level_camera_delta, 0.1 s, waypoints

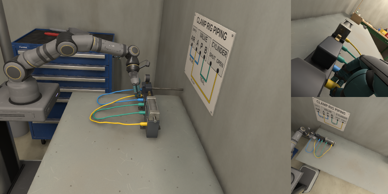R 6 515 951, 21 98 -7, -4 -7 -100, 7, tips 11 29 103, 20 48 106, 5 49 106. Base. Camera 571, 4 48 87, 100 -9 0

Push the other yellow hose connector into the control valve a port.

R514501507500497499493t508539475i494476487m498476486 B500500500
